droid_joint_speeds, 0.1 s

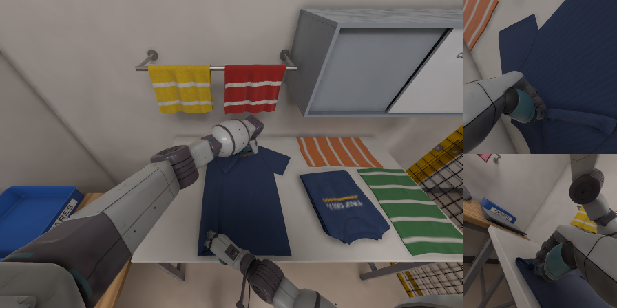R joints -11 31 -41 124 15 -14 -6, 315 81 38, 39 48 -79, 51 60 61, 0, tips 22 48 153, 31 66 155, 6 62 153. L joints 70 -1 -75 43 47 -70 -45, 815 -56 39, 23 63 -74, -14 78 61, 0, tips 19 -53 153, 31 -66 156, 6 -61 154. Torso joints 562. Base. Head 0 46. Camera 117 0 764, 69 0 -72, 0 -100 0

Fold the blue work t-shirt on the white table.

[0.00, 0.00, 0.00, 0.00, 0.00, 0.00, 0.00, 0.79, -0.004, -0.093, 0.005, 0.005, 0.079, 0.009, 0.002, 0.077, 0.007, 0.00, 0.00, 0.00, 0.00, 0.00, 0.00, 0.00, 0.81, -0.001, 0.045, -0.003, 0.001, -0.040, -0.011, -0.001, -0.042, -0.008, 0.000, 0.000, 0.000, 0.00, 0.00, 0.00]
